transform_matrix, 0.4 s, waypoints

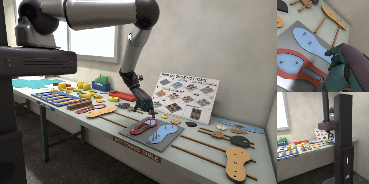R 464 -176 88, 1 -1 -100, 8 -100 1, 71, tips 15 -12 123, 15 105 124, 6 43 74, -10 40 66, -22 39 60. Base. Camera -170 -615 378, 77 59 -23, 62 -78 7
matrix: 0.997 0.076 0.007 0.464 0.076 -0.997 -0.007 -0.176 0.006 0.008 -1.000 0.088; gripper: 0.071; thumb: 0.015 -0.012 0.123; index: 0.015 0.105 0.124; middle: 0.006 0.043 0.074; ring: -0.010 0.040 0.066; little: -0.022 0.039 0.060
base: 0.000 0.000 0.000

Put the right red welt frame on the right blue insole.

matrix: 0.997 0.076 0.006 0.457 0.076 -0.997 -0.009 -0.069 0.005 0.009 -1.000 0.098; gripper: 0.044; thumb: 0.015 0.007 0.119; index: 0.015 0.085 0.117; middle: 0.006 0.043 0.075; ring: -0.010 0.040 0.067; little: -0.021 0.039 0.060
